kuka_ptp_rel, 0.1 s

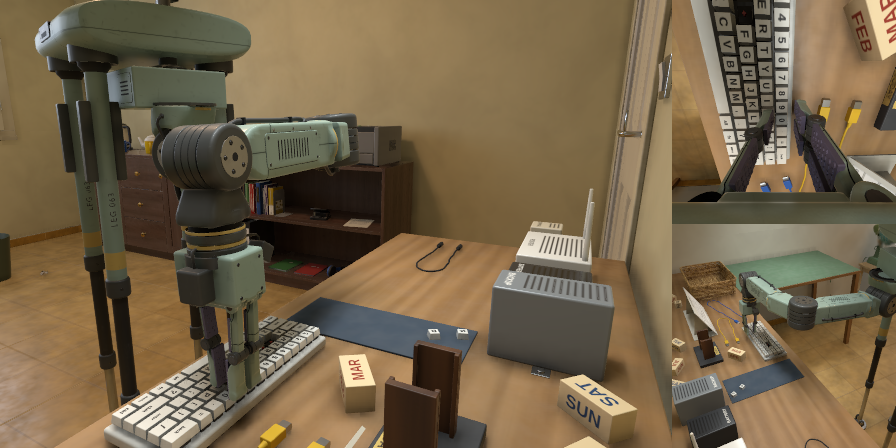R joints -26 96 90 93 -93 -89 2, 752 -186 777, 5 2 -100, 93 36 5, 26. Torso joints 570. Base. Camera 1181 -395 1061, -74 63 -23, 65 76 0

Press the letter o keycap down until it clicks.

PTP_REL {A1 -1.67, A2 0.16, A3 -0.50, A4 0.58, A5 -0.10, A6 -0.49, A7 -0.48}
